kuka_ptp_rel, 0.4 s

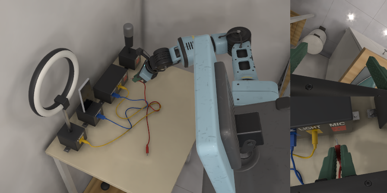R joints 106 91 -92 111 -118 48 42, 504 -529 890, 58 -10 -81, -18 -98 -1, 10. L joints 26 115 40 129 -46 100 -127, 290 321 1153, 0 0 -100, 0 100 0, 110. Torso joints 398. Base. Camera 286 466 2024, 11 -62 -78, -98 -17 0

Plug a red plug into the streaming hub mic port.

R: PTP_REL {A1 -1.67, A2 -3.02, A3 -0.85, A4 -2.13, A5 -5.29, A6 0.54, A7 8.38}
R: GRIP(0.0)
L: PTP_REL {A1 -0.05, A2 0.04, A3 -0.01, A4 -0.03, A5 -0.01, A6 -0.04, A7 -0.02}
